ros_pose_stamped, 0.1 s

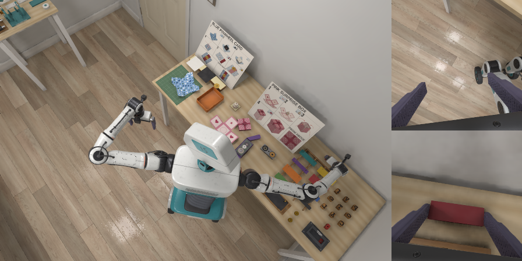R 335 -853 16, 42 -32 -85, -61 -79 0, 113. L 272 409 234, 0 0 -100, 0 -100 0, 128. Base. Camera -271 52 1634, 38 3 -93, 18 -98 4
right_pose: {position: {x: 0.3355, y: -0.8527, z: 0.0159}, orientation: {x: 0.909, y: -0.312, z: 0.260, w: 0.089}}
right_gripper: {position: 0.1125}
left_pose: {position: {x: 0.2717, y: 0.4085, z: 0.2336}, orientation: {x: -1.000, y: 0.000, z: 0.000, w: 0.000}}
left_gripper: {position: 0.1280}
base: {forward: 0.0000, left: 0.0000, turn_left: 0.000}

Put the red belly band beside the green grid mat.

right_pose: {position: {x: 0.3354, y: -0.8523, z: 0.0194}, orientation: {x: 0.910, y: -0.310, z: 0.260, w: 0.089}}
right_gripper: {position: 0.1080}
